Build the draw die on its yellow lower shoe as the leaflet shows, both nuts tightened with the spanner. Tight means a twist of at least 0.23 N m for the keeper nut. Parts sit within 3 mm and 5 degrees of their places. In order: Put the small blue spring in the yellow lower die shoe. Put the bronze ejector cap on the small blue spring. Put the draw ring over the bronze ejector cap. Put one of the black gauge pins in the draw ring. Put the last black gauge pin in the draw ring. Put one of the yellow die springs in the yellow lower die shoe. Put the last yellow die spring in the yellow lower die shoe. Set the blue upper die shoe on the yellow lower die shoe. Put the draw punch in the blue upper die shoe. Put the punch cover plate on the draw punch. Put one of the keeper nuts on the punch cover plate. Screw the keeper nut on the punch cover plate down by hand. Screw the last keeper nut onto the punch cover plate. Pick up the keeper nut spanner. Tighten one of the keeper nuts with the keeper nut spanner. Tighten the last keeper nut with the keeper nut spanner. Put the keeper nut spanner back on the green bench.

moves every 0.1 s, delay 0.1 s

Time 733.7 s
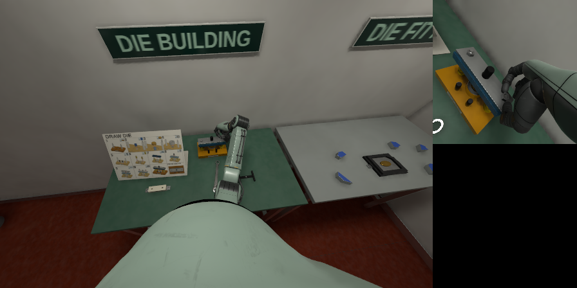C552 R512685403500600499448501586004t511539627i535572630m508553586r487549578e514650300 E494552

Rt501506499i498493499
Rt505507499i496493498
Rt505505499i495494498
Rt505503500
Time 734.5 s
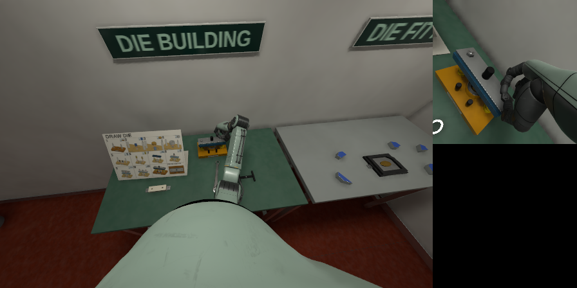C552 R512685404500600499448501586000t515542628i531569631m508553586r487549578e514650300 E494552

Rt507503498i495496497
Rt507503498i496496497
hold
Rt503499499i499499499
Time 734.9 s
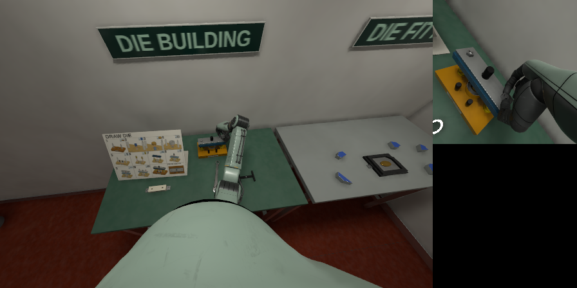C552 R512685404500600499448501586003t522540628i525571631m508553586r487549578e514650300 E494552

Rt501498499i499502499
Rt501497499i499504499
Rt499498500i501503500
Rt494499500i506500500
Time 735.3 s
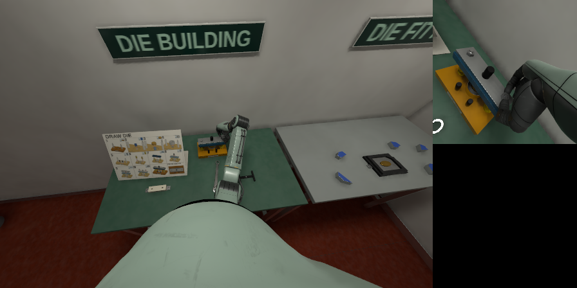C552 R512685404500600499448501586007t523537627i524575630m508553586r487549578e514650300 E494552

Rt489501500i510497500
Rt488504501i511495500
Rt492505501i506494500
Rt498506500i501494499
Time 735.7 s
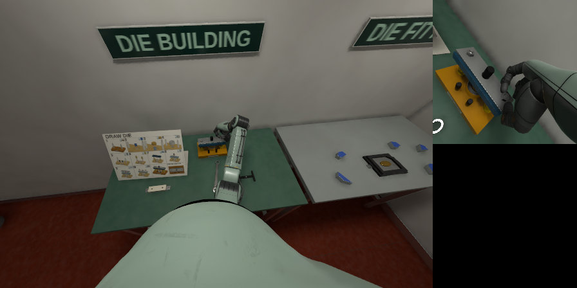C552 R512685403500600499448501586002t510540628i536570630m508553586r487549578e514650300 E494552

Rt503507499i496493498
Rt505507498i495493498
Rt505504499
Rt505502499i496495498
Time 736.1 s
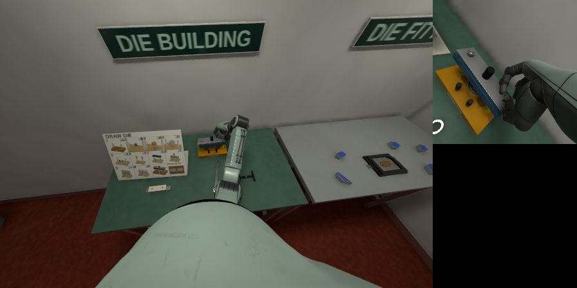C552 R512685404500600499448501586000t512545627i534568631m508553586r487549578e514650300 E494552

Rt506502498i496496497
Rt506502498i495496497
Rt507502498i495496497
Rt507502498i495496497
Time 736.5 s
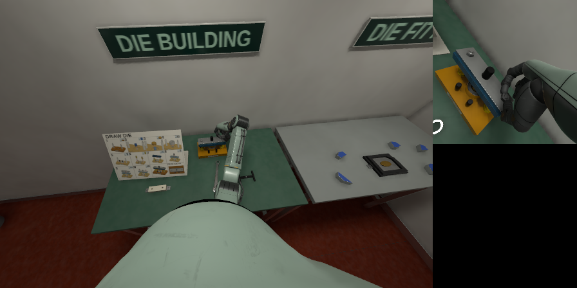C552 R512685404500600499448501586001t516542628i530570631m508553586r487549578e514650300 E494552

Rt507503498i495496497
Rt506504498
R500500499i498495498
Rt502498499i499501499
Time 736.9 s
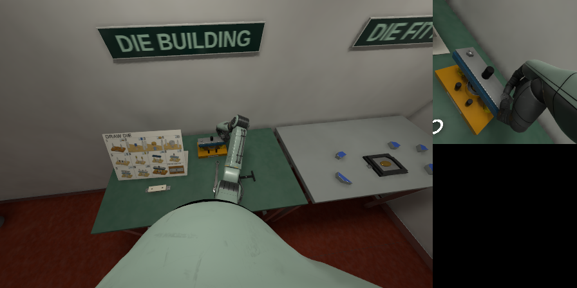C552 R512685404500600499448501586003t522540628i524571631m508553586r487549578e514650300 E494552

Rt501497499i499504499
Rt500497499i500504499
Rt496499500i504502500
Rt490501500i509498500
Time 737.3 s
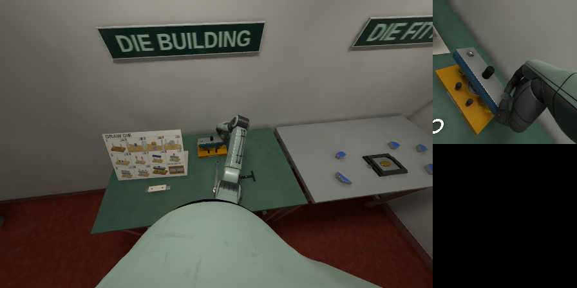C552 R512685404500600499448501586008t522537627i525575630m508553586r487549578e514650300 E494552

Rt487503500i511495500
Rt490504500i508494500
Rt496505500i503494500
Rt502506500i498494499
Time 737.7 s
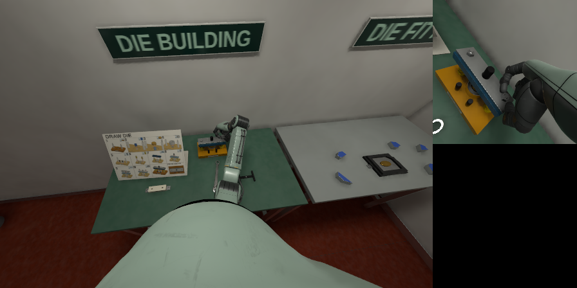C552 R512685404500600499448501586001t509541627i536569630m508553586r487549578e514650300 E494552

Rt505507499i495493498
Rt505505499
Rt505503499
Rt505502499i496496498
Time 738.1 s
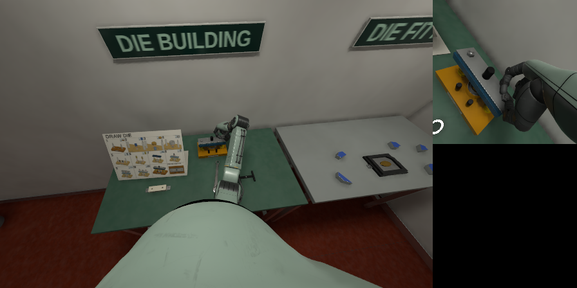C552 R512685404500600499448501586000t512544627i534568631m508553586r487549578e514650300 E494552

Rt506502498
Rt506502498i495497497
Rt507502498i495496497
Rt507503498i495496497
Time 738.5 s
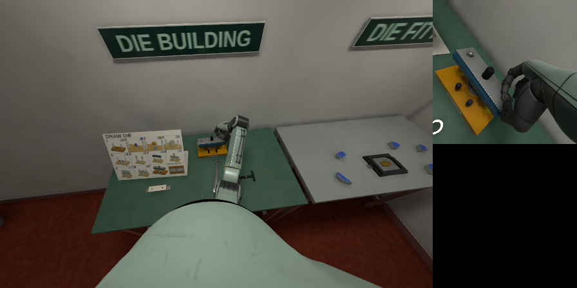C552 R512685404500600499448501586001t516542628i530570631m508553586r487549578e514650300 E494552

Rt507503498i496496497
Ri498495498
Rt503499500i499500500
Rt501498500i499503500
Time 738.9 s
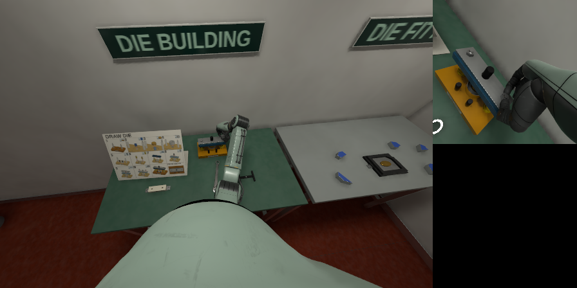C552 R512685404500600499448501586003t522539628i524571631m508553586r487549578e514650300 E494552

Rt501497499i499504499
Rt498498499i502503499
Rt493500500i507500500
R500500500t488502500i511496500
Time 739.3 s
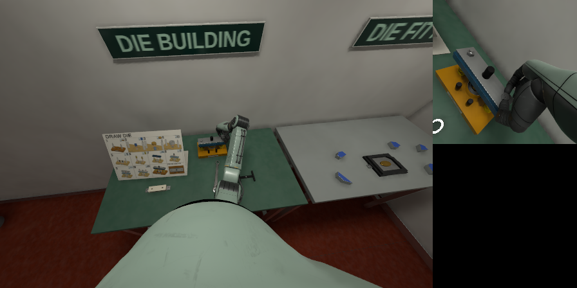C552 R512685403500600499448501586007t520537627i527575630m508553586r487549578e514650300 E494552

Rt488504500i510494500
Rt493505500i505494500
Rt500506500i500494499
Rt504507499i496493498
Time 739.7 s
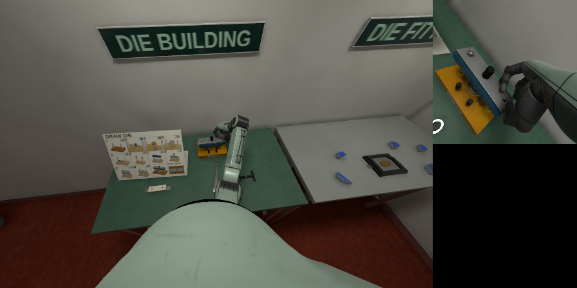C552 R512685403500600499448501586000t509542627i536569630m508553586r487549578e514650300 E494552

Rt505506499i495493498
Rt505503499i496495498
Ri496496498
Rt506502498i496496497
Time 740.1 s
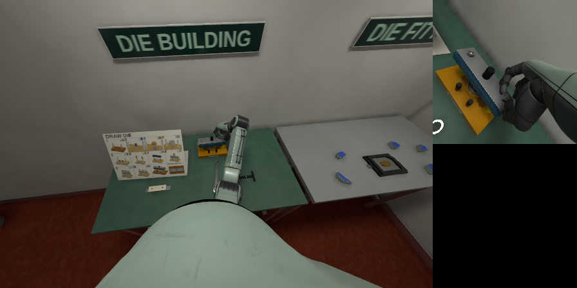C552 R512685404500600499448501586000t513544628i534568631m508553586r487549578e514650300 E494552

Rt506502498i495497497
Rt507502498i495497497
Rt507502498i494496497
Rt507503498i495496498
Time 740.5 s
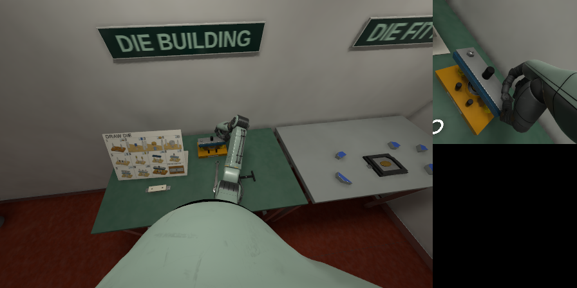C552 R512685404500600499448501586001t517541628i529570631m508553586r487549578e514650300 E494552

Rt506504498
hold
Rt502498500i500501500
Rt501497499i499504499
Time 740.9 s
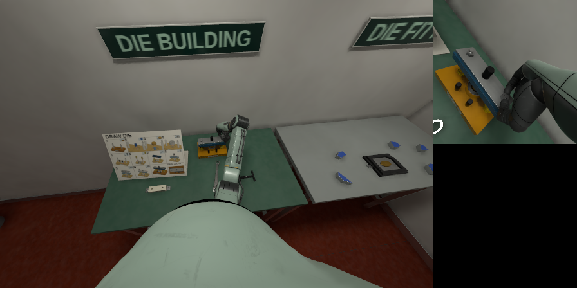C552 R512685404500600499448501586003t522539628i524571630m508553586r487549578e514650300 E494552

Rt499497499i500504499
Rt495499500i505501500
Rt490501500i510498500
Rt488503500i511495500
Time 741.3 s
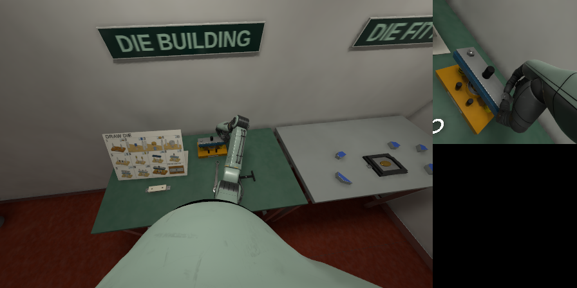C552 R512685403500600499448501586007t518538627i529574630m508553586r487549578e514650300 E494552

Rt491504500i507494500
Rt497505500i502494500
R500500500t502507500i497493499
Rt505507499i495493498
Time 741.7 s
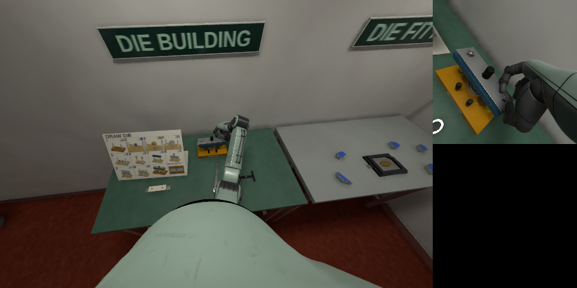C552 R512685404500600499448501586000t510542627i536569630m508553586r487549578e514650300 E494552

Rt505504499
Rt505503499i496496498
Rt505502499
Rt506502498i496496497
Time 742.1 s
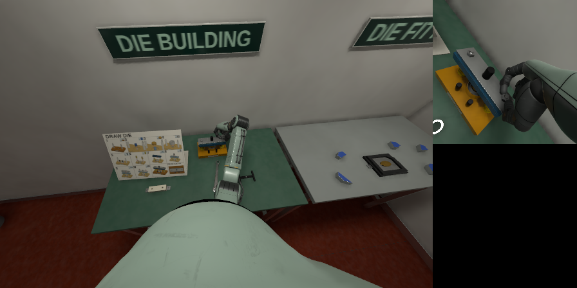C552 R512685404500600499448501586000t513543628i533568631m508553586r487549578e514650300 E494552

Rt507502498i495497497
Rt507502498i494497497
Rt507503498i494496497
Rt506504498i496495498
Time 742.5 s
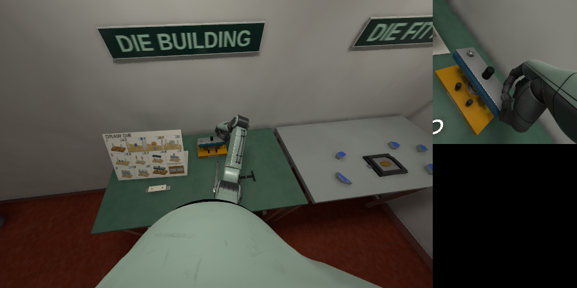C552 R512685404500600499448501586002t519540628i526571631m508553586r487549578e514650300 E494552

Rt505504498
Rt502499500i499500500
Rt502498499i500503499
Rt501497499i500504499
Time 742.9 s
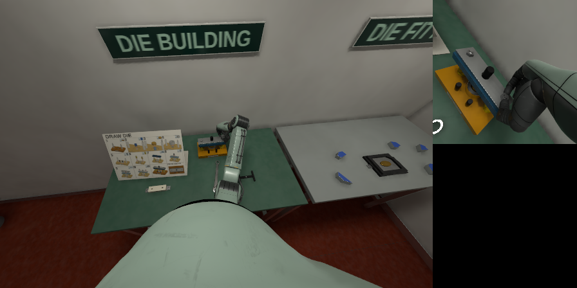C552 R512685404500600499448501586004t522539628i524572631m508553586r487549578e514650300 E494552

Rt497498499i503502499
Rt491500500i508499500
Rt487502500i511496500
Rt489504500i509495500
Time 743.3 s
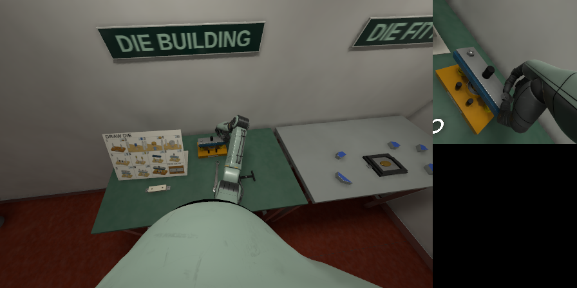C552 R512685403500600499448501586006t515538627i532573630m508553586r487549578e514650300 E494552

Rt495505500i504495500
Rt501506499i499494499
Rt505507499i496493498
Rt505505499i495494498
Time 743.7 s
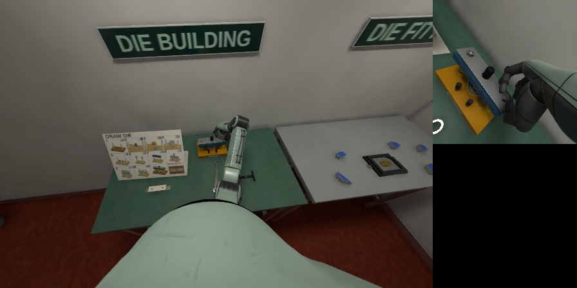C552 R512685404500600499448501586000t511544627i536568630m508553586r487549578e514650300 E494552

Rt505503500
hold
Rt505502499i496496498
Rt506502498i495496497
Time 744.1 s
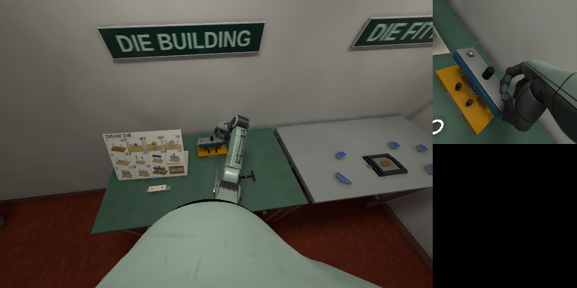C552 R512685404500600499448501586000t514543628i533569631m508553586r487549578e514650300 E494552

Rt507502498i494496497
Rt507502498i495496497
Rt507503498i496496498
Rt506504498
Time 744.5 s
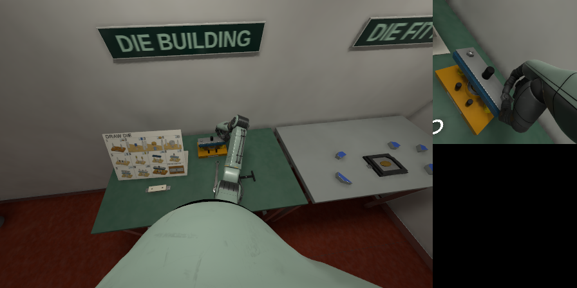C552 R512685404500600499448501586002t520540628i526571631m508553586r487549578e514650300 E494552

Rt503499500i498499500
Rt502498499i499502499
Rt501497499i499504499
R500501499t499498499i502503499
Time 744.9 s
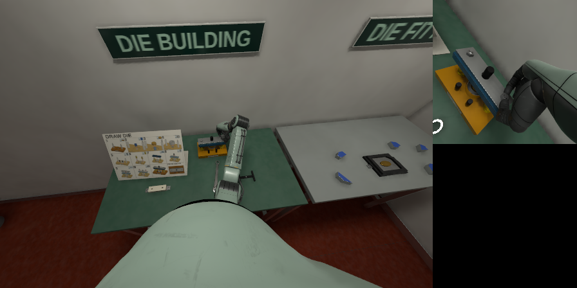C552 R512685404500600499448501586006t523538627i524573630m508553586r487549578e514650300 E494552

Rt493499500i506501500
Rt488501501i510497501
Rt488504500i511495500
Rt492505500i506494500
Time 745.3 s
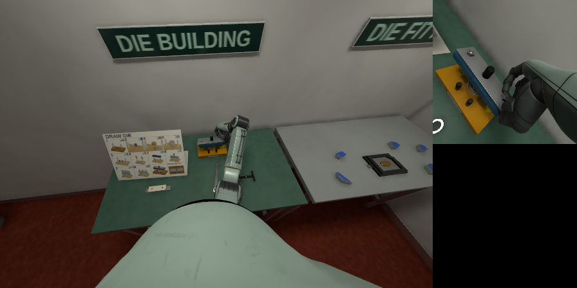C552 R512685403500600499448501586005t512538627i534572630m508553586r487549578e514650300 E494552

Rt499506499i501494499
Rt503507499i496493499
Rt505506499i495493498
Rt505503500
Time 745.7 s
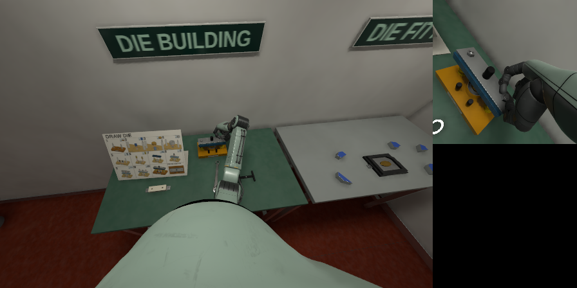C552 R512685403500600499448501586000t511544627i535567630m508553586r487549578e514650300 E494552

Ri496496498
Rt506502499i496496498
Rt506502498i495497497
Rt507502498i495497497
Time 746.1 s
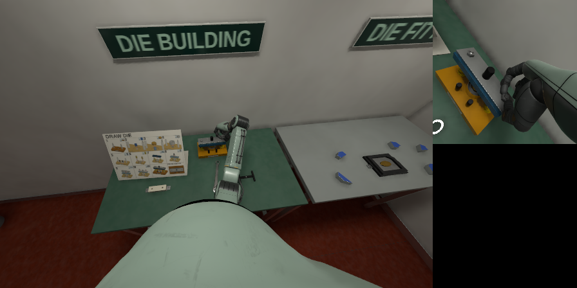C552 R512685404500600499448501586000t514543628i532569631m508553586r487549578e514650300 E494552

Rt507502498i495496497
Rt507503498i495496498
Rt506503498
Rt505504498
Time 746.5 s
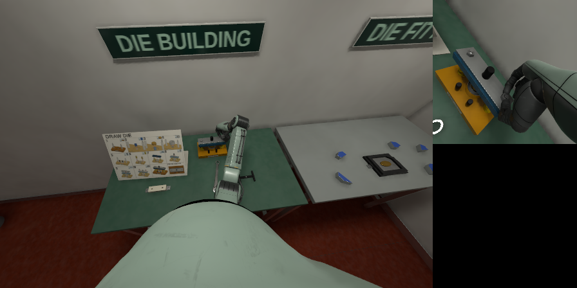C552 R512685404500600499448501586002t521540628i525571630m508553586r487549578e514650300 E494552

Rt502498500i499501500
Rt502497500i500504500
Rt500497500
Rt496499500i504502500
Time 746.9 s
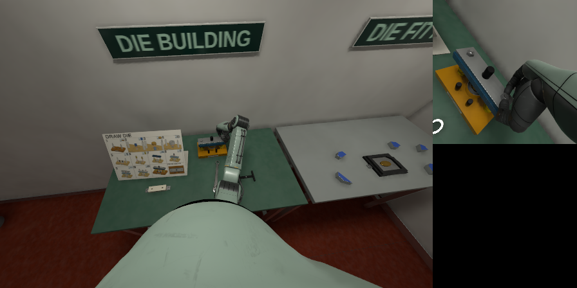C552 R512685403500600499448501586007t523538627i524574630m508553586r487549578e514650300 E494552

Rt490500500i508499500
Rt487503500i511496500
Rt490504500i508494500
Rt496505500i503494500
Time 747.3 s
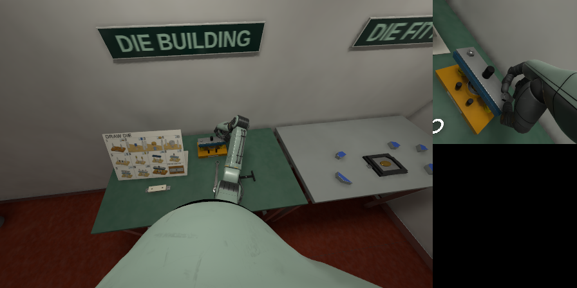C552 R512685403500600499448501586003t510540627i535571630m508553586r487549578e514650299 E494552

Rt502506499i498493499
Rt505507498i496493498
Rt505505499i496494498
Rt505503499
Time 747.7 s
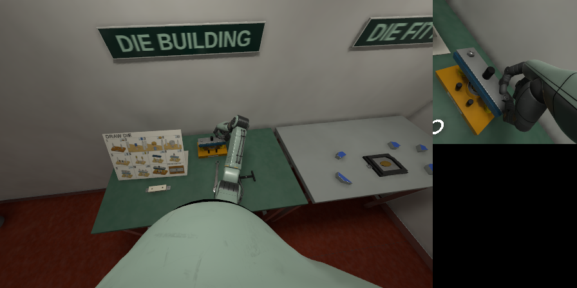C552 R512685403500600499448501586000t511544627i535567630m508553586r487549578e514650300 E494552

Rt505502499i496496498
Rt506502499i495497498
Rt506502498i494497497
Rt507502498i494497497
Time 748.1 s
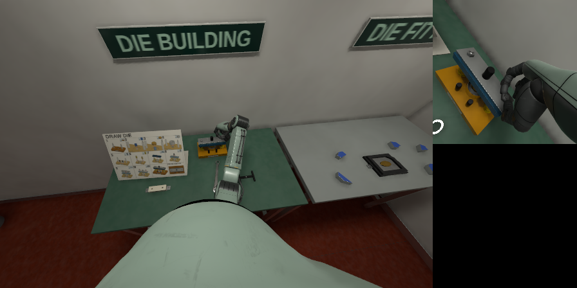C552 R512685404500600499448501586000t515542628i531570631m508553586r487549578e514650300 E494552

Rt507503498i495496498
Rt507503498
Ri498495498
Rt503499500i499500500
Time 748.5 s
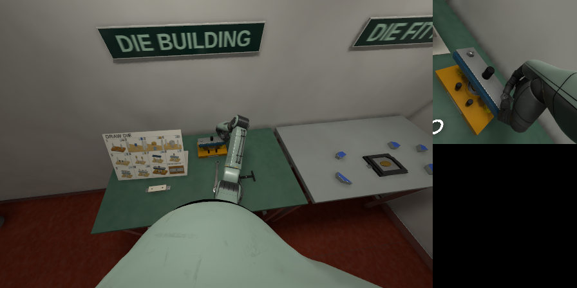C552 R512685404500600499448501586002t521540628i525571631m508553586r487549578e514650300 E494552

Rt502498499i499503499
Rt501497499i499504499
Rt498498500i502503500
Rt492499500i507500500
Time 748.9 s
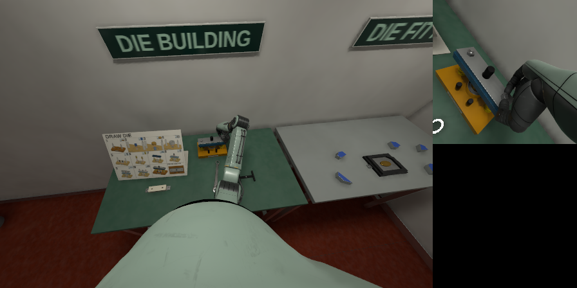C552 R512685403500600499448501586007t523538627i524574630m508553586r487549578e514650300 E494552

Rt488502500i511497500
Rt488504500i510495500
Rt493505500i505494500
Rt500506500i500493500
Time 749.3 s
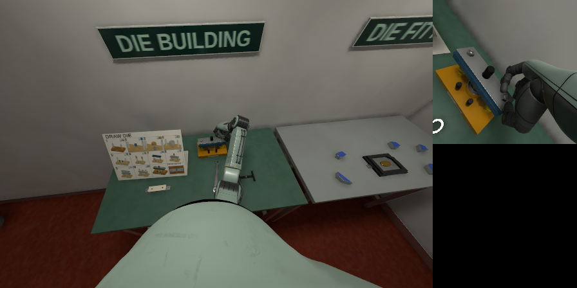C552 R512685403500600499448501586002t509541627i536570630m508553586r487549578e514650300 E494552

Rt504507499i496493499
Rt505506499i495493498
R501501500t505503499i496495498
Rt505502499i496496498
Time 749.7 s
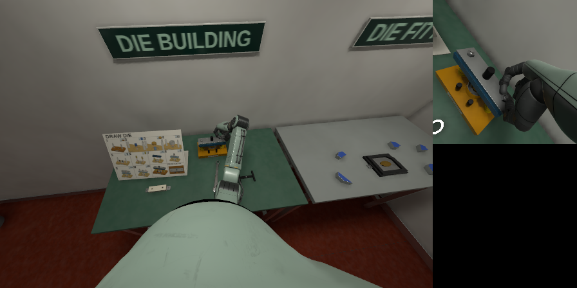C552 R512685404500600499448501586000t512544627i534567631m508553586r487549578e514650300 E494552

Rt506502499i496496498
Rt506502498i495497497
Rt507502498i495497497
Rt507503498i495496497
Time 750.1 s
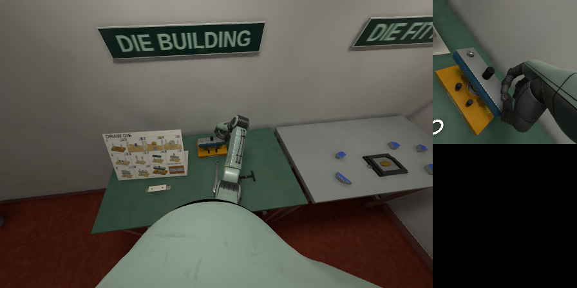C552 R512685404500600499448501586000t515542628i530569631m508553586r487549578e514650300 E494552

Rt507503498i496496498
Rt506504498
Rt505504498i499495498
Rt502498500i499501500
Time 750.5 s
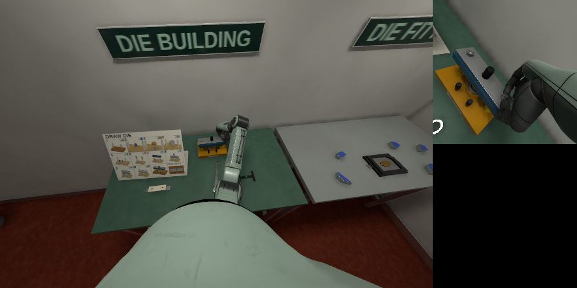C552 R512685404500600499448501586002t522540627i525571630m508553586r487549578e514650300 E494552

Rt502497500i499504500
Rt499497500i500504500
Rt495499500i505502500
Rt489501500i509498500
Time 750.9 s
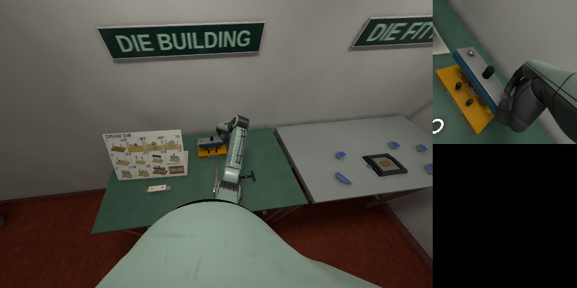C552 R512685404500600499448501586007t523537627i525574630m508553586r487549578e514650300 E494552

Rt487503500i511495500
Rt491504500i507495500
Rt497505500i502494500
Rt503507499i497494499
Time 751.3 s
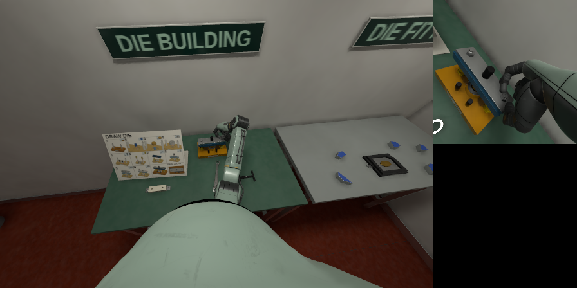C552 R512685404500600499448501586001t509540628i536570630m508553586r487549578e514650300 E494552

Rt505507498i495493498
Rt505504499
Rt505503499i496495498
Rt505502499i496496498
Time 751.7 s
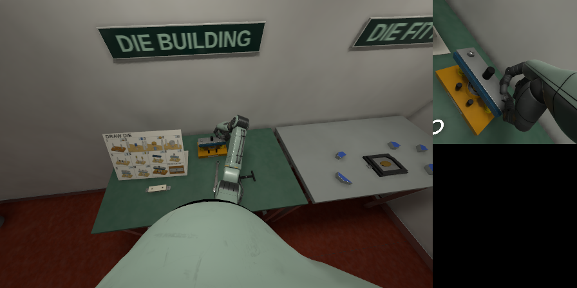C552 R512685404500600499448501586000t512544628i534568630m508553586r487549578e514650300 E494552

Rt506502498i496496498
Rt507502498i495497498
Rt507502498i495497498
Rt507503498i495496498
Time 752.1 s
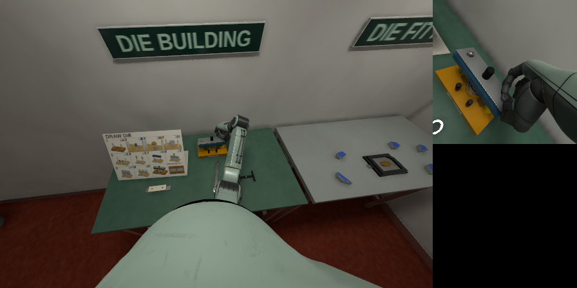C552 R512685404500600499448501586001t516541628i529570631m508553586r487549578e514650300 E494552

Rt507504498
Ri498495498
Rt503499499i499501499
Rt502498499i499504499
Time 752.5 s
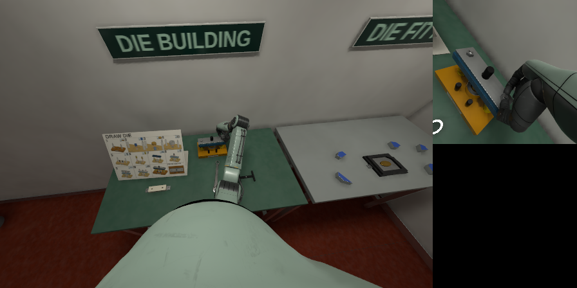C552 R512685404500600499448501586003t522540628i524571630m508553586r487549578e514650300 E494552

Rt501497499
Rt497498500i503502500
Rt491500500i508499500
Rt487502500i511496500
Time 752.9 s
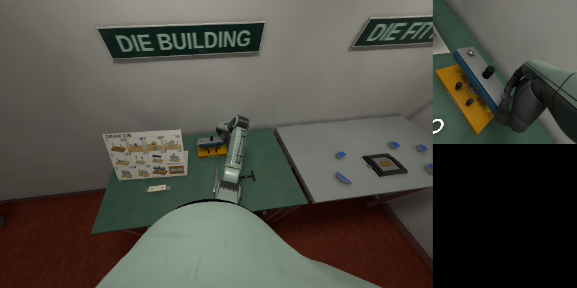C552 R512685404500600499448501586007t520537627i528574630m508553586r487549578e514650300 E494552

Rt488504500i509495500
Rt495505500i504495500
Rt501506500i499494500
Rt505507499i496493499
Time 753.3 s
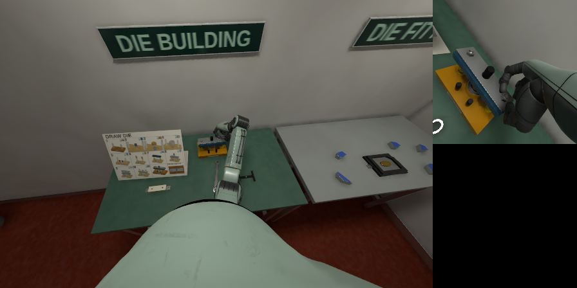C552 R512685404500600499448501586000t510543627i536569630m508553586r487549578e514650300 E494552

Rt505505499
Rt505503499i496495498
Ri496496498
Rt506502499i495496498
